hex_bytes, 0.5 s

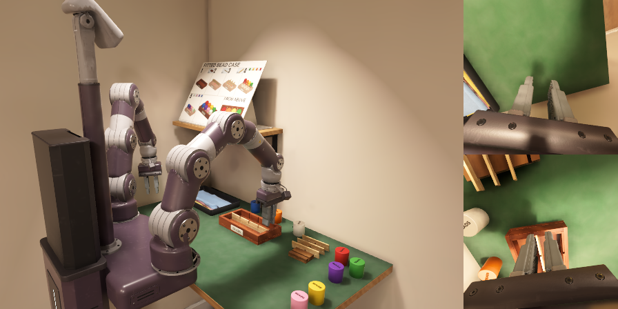R 131 531 1140, -3 100 3, -76 0 -65, 16. L -348 511 1409, 4 100 0, -99 4 -16, 27. Base. Camera 613, 0 24 97, 100 0 0

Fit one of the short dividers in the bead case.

C228CA7F67EE6E77A6D388037FE7FE800800800B5C800800800
